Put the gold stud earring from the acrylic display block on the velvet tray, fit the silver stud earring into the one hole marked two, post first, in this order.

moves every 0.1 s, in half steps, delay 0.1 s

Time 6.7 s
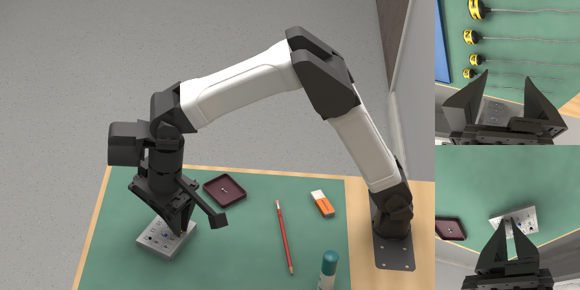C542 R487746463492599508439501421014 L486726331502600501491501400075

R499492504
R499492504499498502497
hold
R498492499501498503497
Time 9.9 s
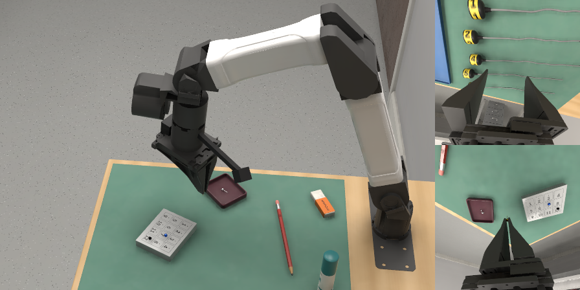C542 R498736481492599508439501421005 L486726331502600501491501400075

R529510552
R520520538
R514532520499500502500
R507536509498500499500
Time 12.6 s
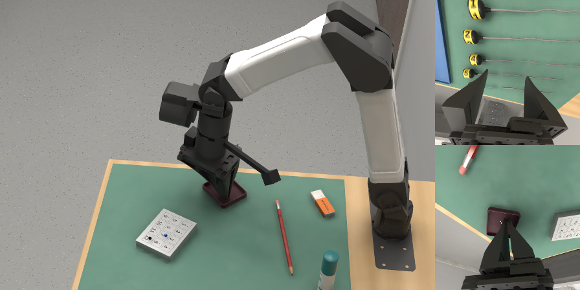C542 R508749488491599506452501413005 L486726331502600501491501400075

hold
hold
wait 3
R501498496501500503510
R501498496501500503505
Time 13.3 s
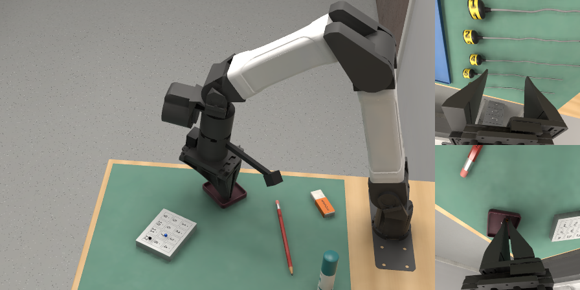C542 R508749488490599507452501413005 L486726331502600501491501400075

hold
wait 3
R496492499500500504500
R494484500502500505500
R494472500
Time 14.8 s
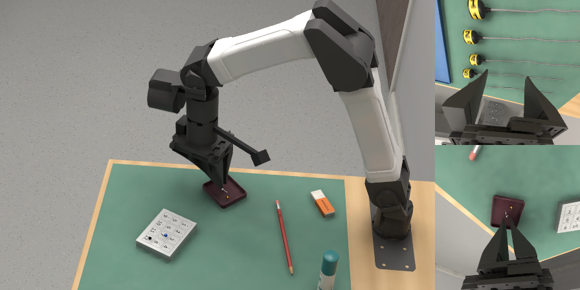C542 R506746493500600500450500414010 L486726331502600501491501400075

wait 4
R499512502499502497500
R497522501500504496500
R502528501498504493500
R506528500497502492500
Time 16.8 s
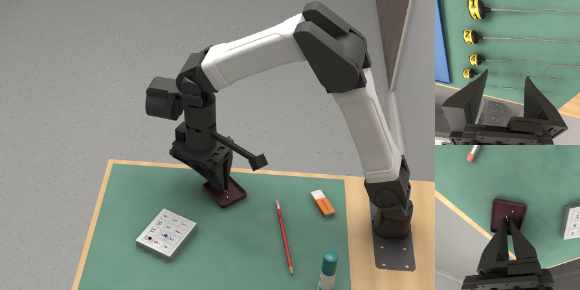C542 R507749493504600499449502414010 L486726331502600501491501400075

R499494502501502503500
R499492502501502503503
hold
hold
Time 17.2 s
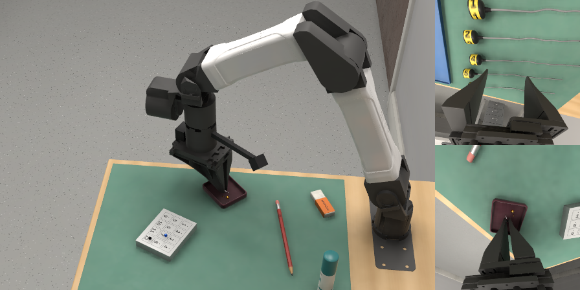C542 R507749493504600499448501414006 L486726331502600501491501400075

hold
hold
R497492501501502503497
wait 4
R497492501501500503509
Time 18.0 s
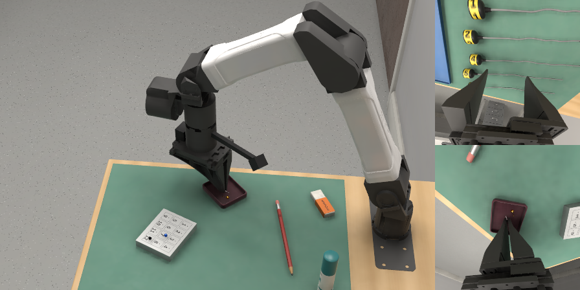C542 R507749493504600499448501414004 L486726331502600501491501400075

hold
R499492504501502503509
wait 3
R497488503502500505509
R497480503
R497472501
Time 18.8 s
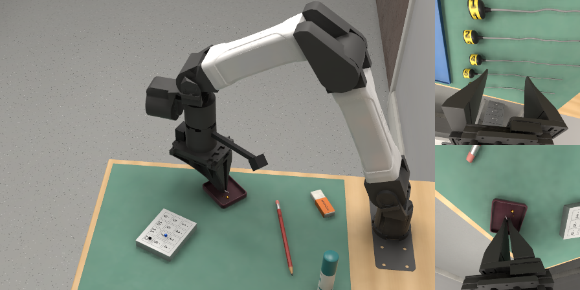C542 R507749493504600500448501414005 L486726331502600501491501400075

R497464501
R489450500
R476440495505500508500
R446448479509500521500
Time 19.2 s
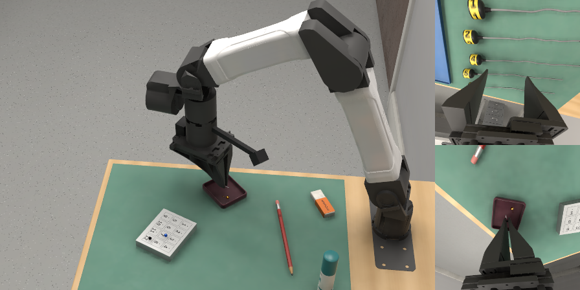C542 R507745492504600499449501414005 L486726331502600501491501400075

R419464460512500530500
R406486449514500531500
R401500446514500531500
R400504448512500530500
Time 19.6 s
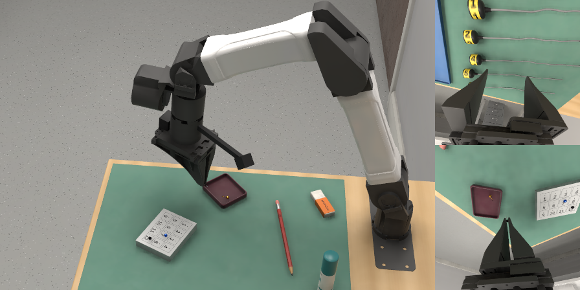C542 R494739486489599506449499414005 L486726331502600501491501400075

R402508449513500528500
R411510453511498526500
R424514458510498523500
R447524466509500516500
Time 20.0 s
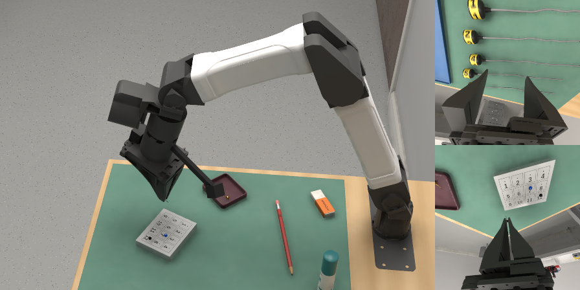C542 R477740476470595513450496414005 L486726331502600501491501400075

R463534475508500512500
R478538485
R492540493
R499534497
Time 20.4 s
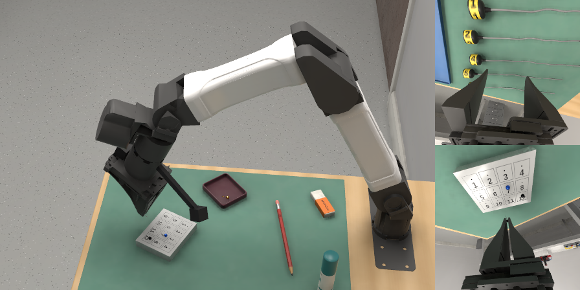C542 R469743471462591517451495413005 L486726331502600501491501400075

hold
hold
hold
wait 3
R503508497491502507500
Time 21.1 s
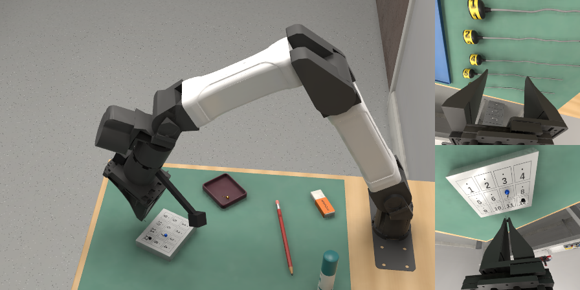C542 R469745471462591517451495413005 L486726331502600501491501400075

R504500495483502515500
R511494487484500513500
R509484488491502512500
R507478494496502509509
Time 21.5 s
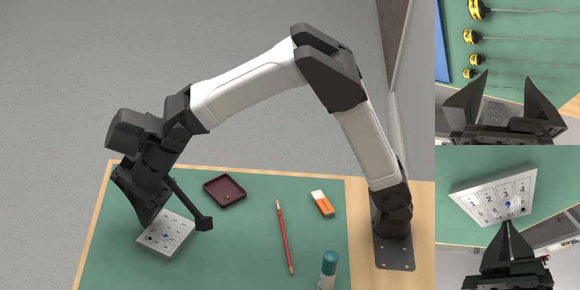C542 R471748469458590510452486414005 L486726331502600501491501400075

R513482501500502504500
R513486499500502500500
R514488497
R515490495
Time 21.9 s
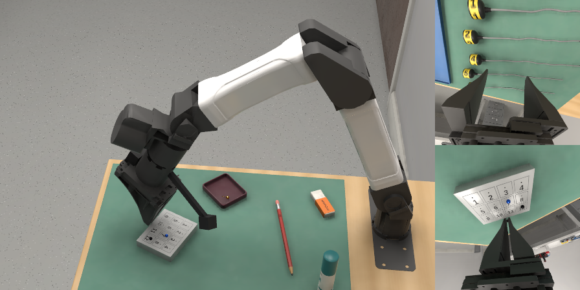C542 R472746469456589510451485414005 L486726331502600501491501400075

R517490496
R516490493
R516492493
hold
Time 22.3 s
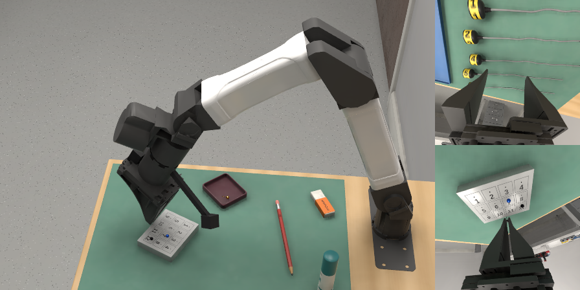C542 R473745469456589510451485414005 L486726331502600501491501400075

R513494494
hold
hold
hold
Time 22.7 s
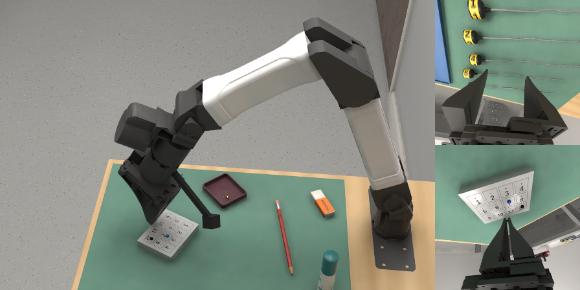C542 R473745469456589510451485414005 L486726331502600501491501400075

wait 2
R504498501501500498507
R498500506
R494482504500500500500
R496462500500498504500
R507464492502492505500
R525470486504486506500
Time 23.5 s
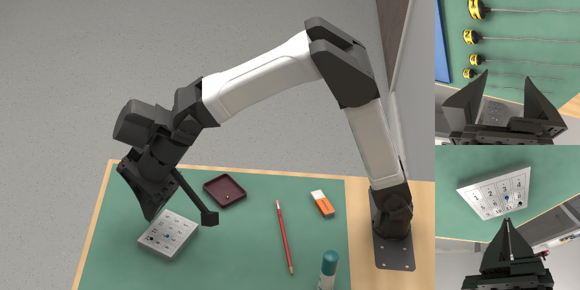C542 R473743469455589510451485414005 L486726331502600501491501400075

R538478480504480506500
R541482477505476508500
R541486477507474509500
R541492477506474511500
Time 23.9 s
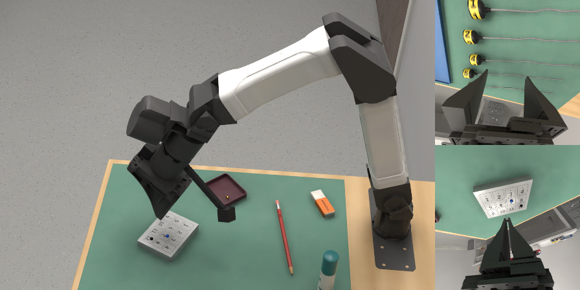C542 R479740467452587508461486409005 L486726331502600501491501400075

R538496478505474510500
R533498481505478510500
R523500485503484510500
R513504490502488507500
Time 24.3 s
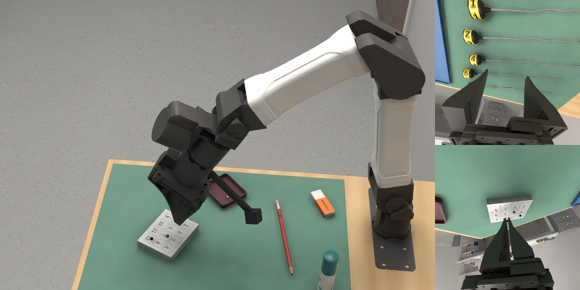C542 R486740464447585504476489404005 L486726331502600501491501400075

R504502495
hold
hold
R498494493
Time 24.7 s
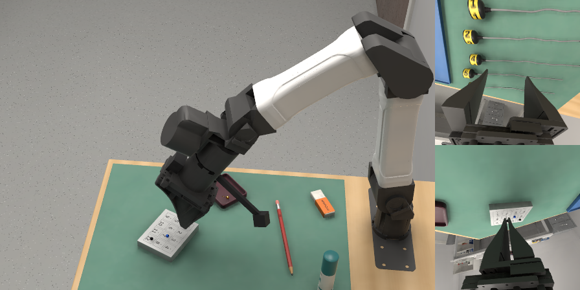C542 R488742463446584503480490403005 L486726331502600501491501400075

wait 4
R498502493497498501500
R497508492496496499500
R497508492
hold
R495506496
hold
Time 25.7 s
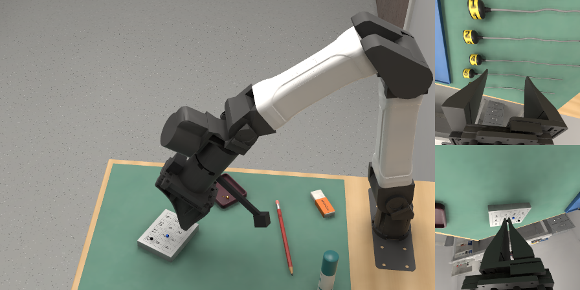C542 R488742462447585501481489403005 L486726331502600501491501400075

hold
hold
R497506497498500499500
R498506499
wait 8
R501510498499500497500
R501514498500502496500
R502516501
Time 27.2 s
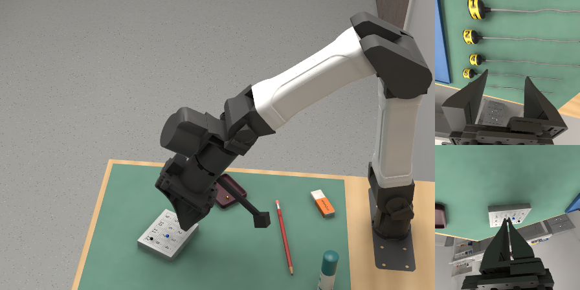C542 R489743463447585501480489403005 L486726331502600501491501400075

R501514503500502496500
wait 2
R498512499499502497500
R496512500498502499500
hold
R494512500
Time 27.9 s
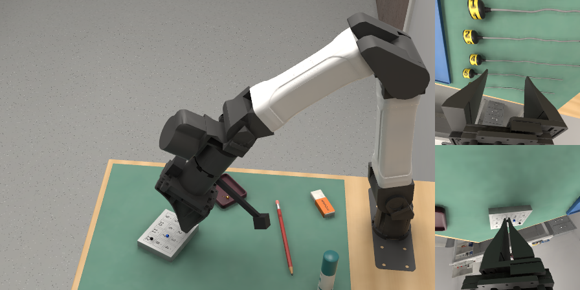C542 R489744463448585501479489403005 L486726331502600501491501400075

hold
R494512498
hold
R491512501500502500500
hold
R491510501499502502500
R492512499
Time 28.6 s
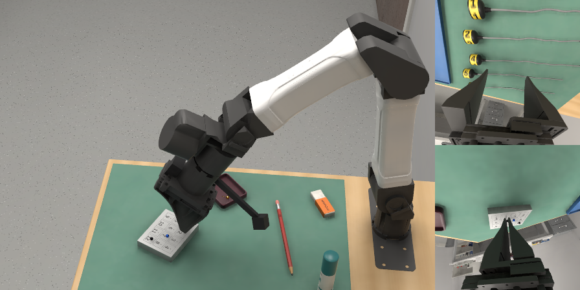C542 R488744463448585501480489403005 L486726331502600501491501400075

R494516500499502497500
R499518502
R503516499500500496500
hold
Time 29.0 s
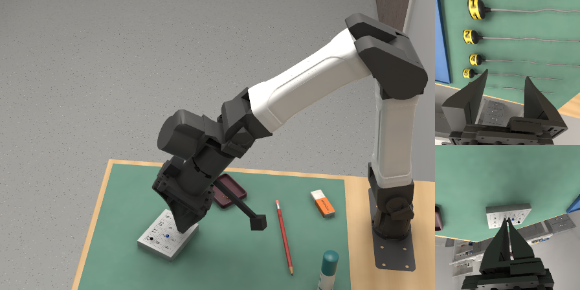C542 R487744462447585501479488403005 L486726331502600501491501400075

hold
R503518499
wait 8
R498496499499500502500
R496478500500500506500
R502478501500500504500
R509484499500500500500
R508488501
hold
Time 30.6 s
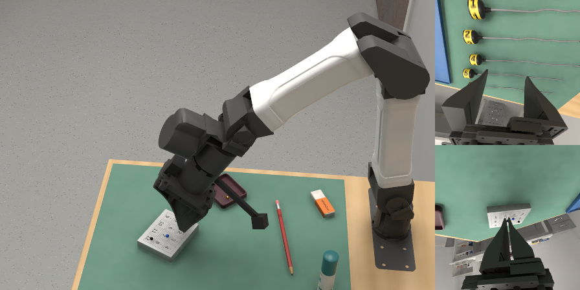C542 R488743462447585501480489403005 L486726331502600501491501400075

R501488503
hold
R503490499
hold
hold
hold
R500490500
hold
R499490502
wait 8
R499498502502498501500
R501506503503496499500
R503514503501496496500
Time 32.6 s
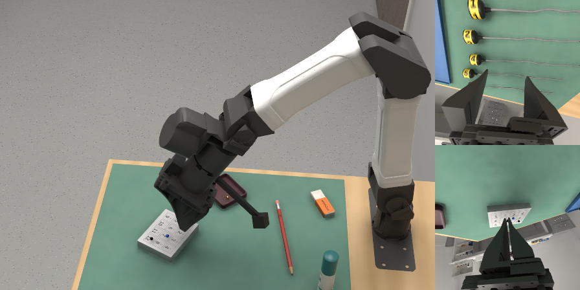C542 R488742463447585501480489403005 L486726331502600501491501400075

R504520501502498494500
R504520500
hold
R499512502
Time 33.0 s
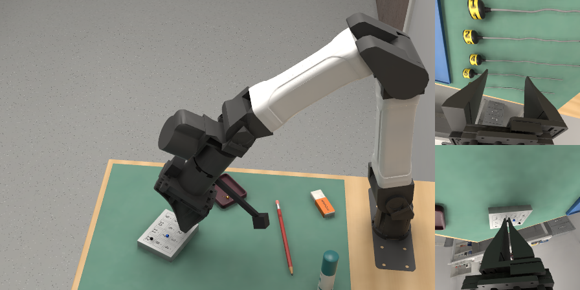C542 R488744463448585501481490402005 L486726331502600501491501400075

R495512502501500498500
hold
R494512500500500500500
hold
R494512500
R496516500
R496516499
R496518499
R497518501501500498500
hold
R497520501
hold
R499518502501500496500
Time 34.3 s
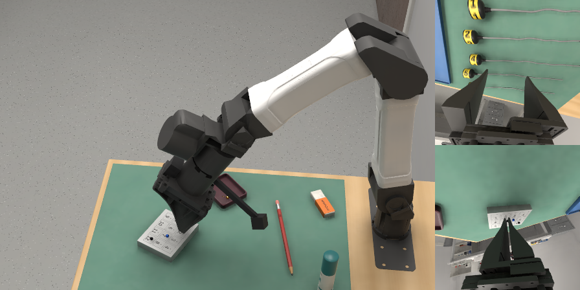C542 R488744463447585501481490402005 L486726331502600501491501400075

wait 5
R502520501500500494500
R506522500
R509516499500500494500
R509514504500500494500
hold
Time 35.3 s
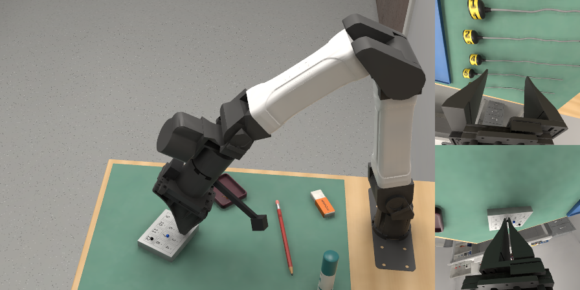C542 R488745463448586501481490402005 L486726331502600501491501400075

R509514499
R503512499501500496500
R497510501501500498500
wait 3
R496510500
hold
hold
R498510499501500498510
R500510500501500498507
hold
hold
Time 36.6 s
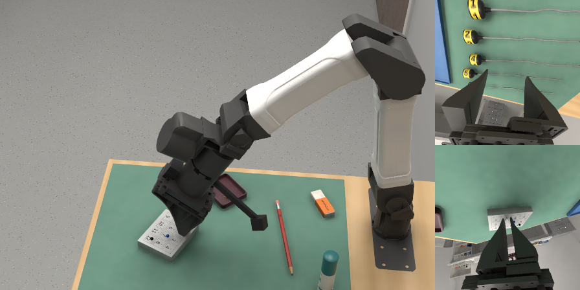C542 R488745462448586501481490402012 L486726331502600501491501400075

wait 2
R497496501499500502500
R495482502500500506500
R496476500500500504500
R498474499
R501482503
R502488505
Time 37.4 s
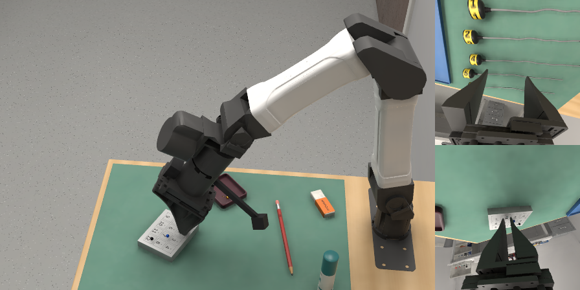C542 R488744463449586501481490402012 L486726331502600501491501400075

R504492501
R504496501499500502500
hold
hold
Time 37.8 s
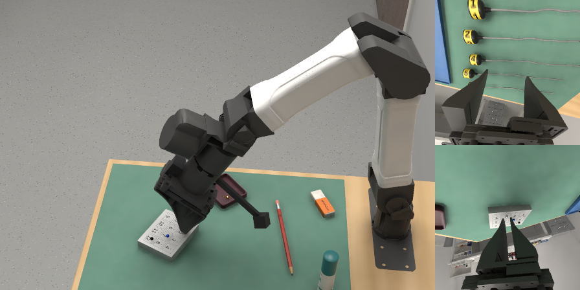C542 R489743463448585501481489402012 L486726331502600501491501400075

R501496503499500502497
hold
R501496503499500502497
hold
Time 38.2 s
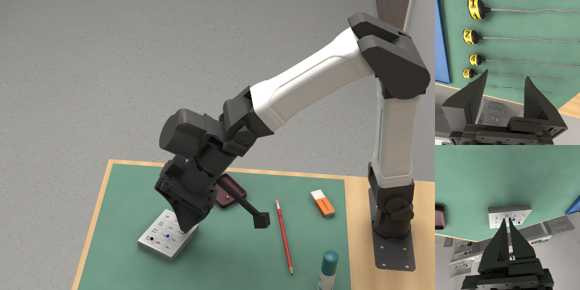C542 R489743463448585501481489402000 L486726331502600501491501400075

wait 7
R498502499
R496510499498502499500
R497516501
R500522500500502496500
R500520500
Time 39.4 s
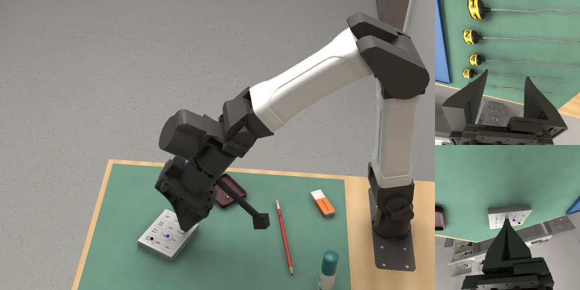C542 R488744463448585501480489403000 L486726331502600501491501400075

hold
hold
R500512500499500497500
R502512501
hold
R502512501501500496500
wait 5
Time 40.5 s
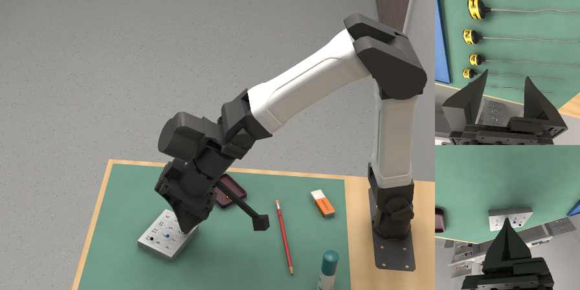C542 R489745463449586501480490403000 L486726331502600501491501400075

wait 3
R497498501499500502500
R496484500500500504500
R496470500
R496456505500500500524
R496444500502500488500
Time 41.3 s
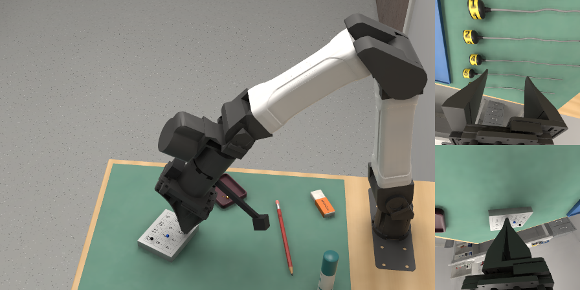C542 R489744463449586501480490403000 L486726331502600501491501400075

R498438499505498476540
R501444503506498468526
R510458502506498462529
R514464501508498458500
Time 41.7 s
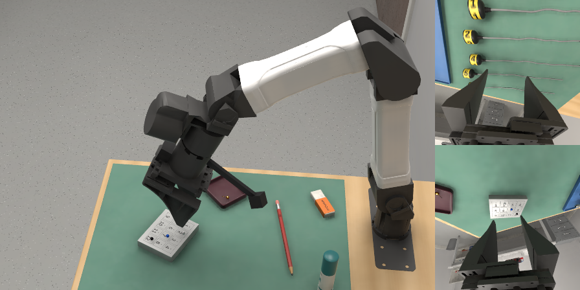C542 R488733463460592503480494402050 L486726331502600501491501400075

R513466501508496462500
R509476499507496477500
R505490498504498489500
hold
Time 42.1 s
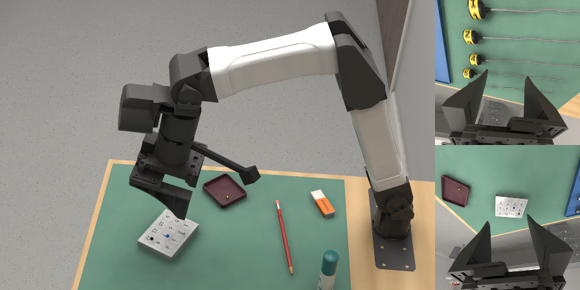C542 R490726463481598506480502402075 L486726331502600501491501400075

hold
hold
hold
hold
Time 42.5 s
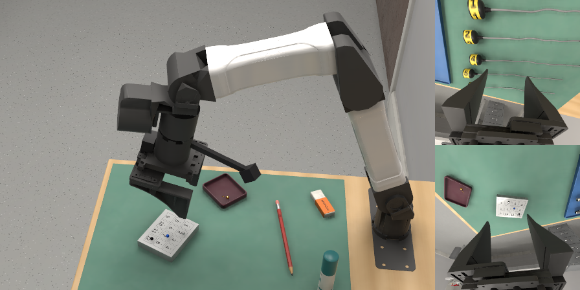C542 R491726463482598506480503402075 L486726331502600501491501400075

hold
hold
hold
hold
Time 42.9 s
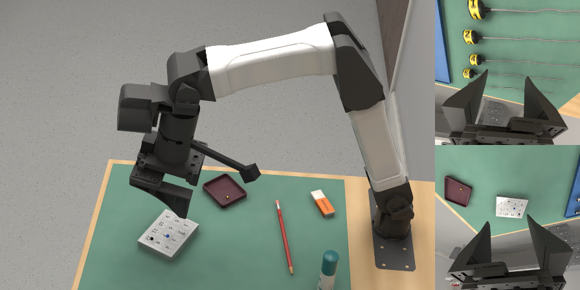C542 R491726463482598506480503402075 L486726331502600501491501400075

hold
hold
hold
hold
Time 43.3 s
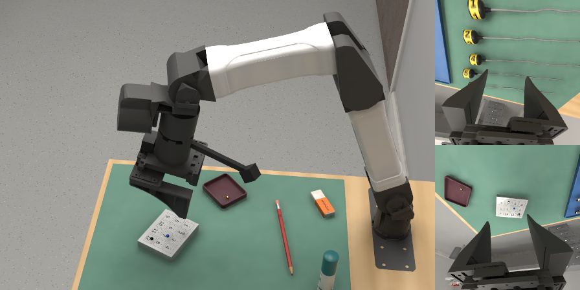C542 R491726463482598506480503402075 L486726331502600501491501400075

done
